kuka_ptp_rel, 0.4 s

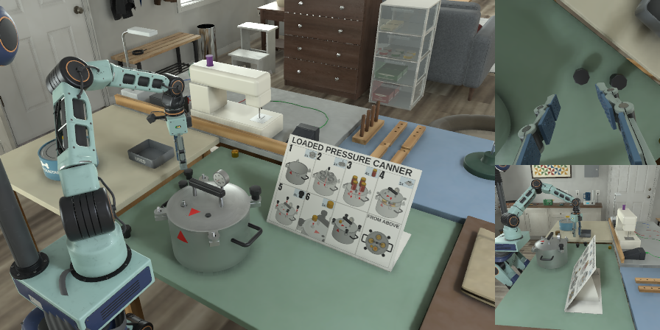R joints -56 47 -55 90 42 65 31, 538 187 900, 0 0 -100, 64 77 0, 58. Torso joints 299. Base. Camera -410 -775 1692, 69 49 -53, 56 -83 -4

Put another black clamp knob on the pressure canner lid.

PTP_REL {A1 2.88, A2 2.90, A3 5.91, A4 -0.20, A5 0.62, A6 -4.96, A7 -11.92}
